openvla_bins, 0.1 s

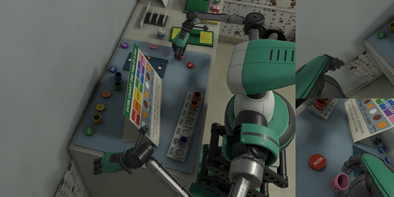R 194 -260 1622, -2 61 79, -54 66 -52, 50, tips 15 14 124, 24 79 125, 6 79 125, -10 40 66, -21 39 60. L -120 254 1011, -2 61 79, 97 21 -14, 96, tips 15 12 123, 21 -106 124, 4 -106 125, -13 -107 122, -28 -104 102. Base. Camera 1172, 2 -61 -79

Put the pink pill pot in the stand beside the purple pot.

128 129 129 128 128 128 98 128 133 128 128 123 128 128 123 128 128 128 128 128 128 128 128 128 128 128 128 128 255 128 128 128 128 128 128 128 128 128 128 128 128 128 128 128 128 128 128
